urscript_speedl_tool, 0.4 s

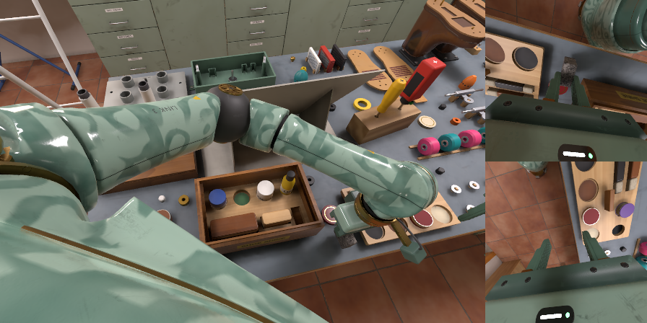R 449 444 120, 0 100 0, -21 0 98, 61. L 229 517 152, -1 100 0, -97 -1 -24, 21. Base. Head 32 57. Camera 574, 0 84 54, 100 0 0

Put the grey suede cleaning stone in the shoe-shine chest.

speedl(in_tool([0.000, 0.000, 0.000, 0.00, 0.01, -0.03]), a=5) # right
rq_move(114) # right
speedl(in_tool([-0.002, -0.001, 0.015, 0.00, 0.00, 0.00]), a=5) # left
rq_move(220) # left
set_base([0.000, 0.000, 0.000])
set_head([0.00, 0.00])
